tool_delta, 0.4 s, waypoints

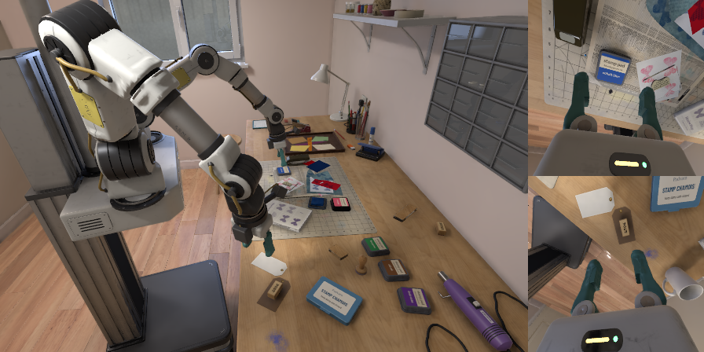R -36 449 469, 9 98 15, 86 0 -52, 42. L 46 550 1068, 15 99 2, 13 0 -99, 72. Camera 627, -3 51 86, 100 5 0

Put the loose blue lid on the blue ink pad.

R500500500500500500500 L498494552500504502500
